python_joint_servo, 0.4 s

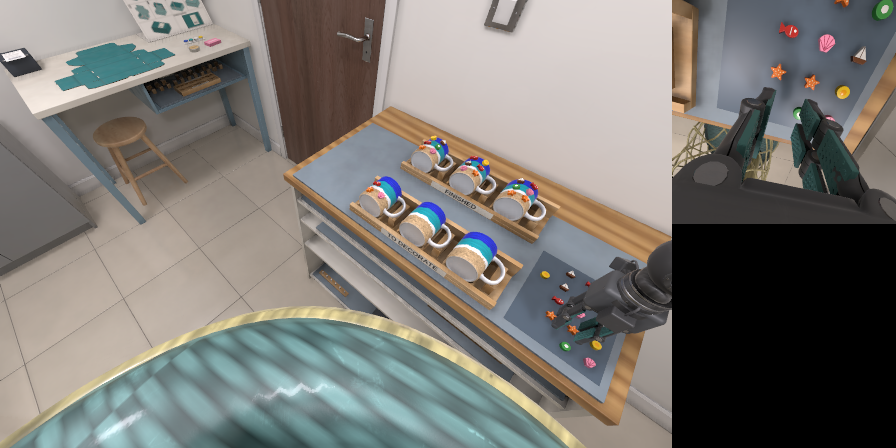R joints 103 70 70 136 88 81 -102, 509 -281 880, 0 1 -100, -23 -97 -1, 30. Torso joints 597. Base. Camera 114 37 1437, 52 31 -80, 52 -86 0
arm.servo_j([1.803, 1.221, 1.228, 2.373, 1.537, 1.420, -1.772])
arm.gripper.move(0.030)
torso.move(0.597)
base.move(0.000, 0.000, 0.000)

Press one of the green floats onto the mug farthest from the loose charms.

arm.servo_j([1.772, 1.276, 1.180, 2.373, 1.466, 1.387, -1.817])
